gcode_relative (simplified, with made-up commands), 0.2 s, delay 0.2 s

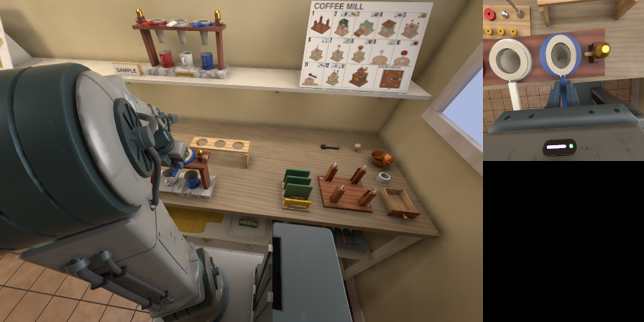R 206 -329 1070, -1 -26 -97, -100 1 0, 10. Base. Head -83 46. Camera -67 70 1533, 8 -69 -72, -99 -12 0

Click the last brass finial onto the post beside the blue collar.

G91 G1 X0.0 Y0.0 Z0.0 A0.0 B0.0 C0.0 S28.4
